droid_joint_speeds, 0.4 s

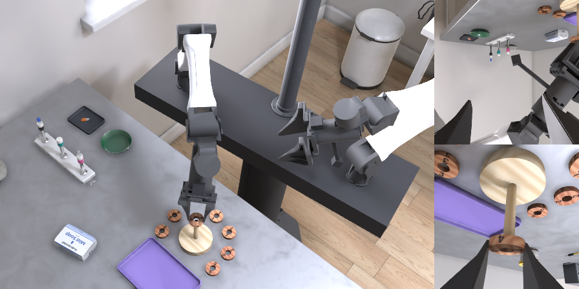R joints 41 31 86 24 99 10, 466 25 113, 57 29 -77, -46 89 -1, 37. L joints 31 -59 151 21 63 -6, 220 115 220, 46 -82 -34, 85 52 -9, 75. Camera 1059 404 1303, -54 -31 -78, -56 82 6

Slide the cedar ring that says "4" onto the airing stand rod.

[0.00, 0.06, 0.00, -0.04, -0.01, 0.01, 0.65, 0.00, 0.00, 0.00, 0.00, 0.00, 0.00, 0.00]
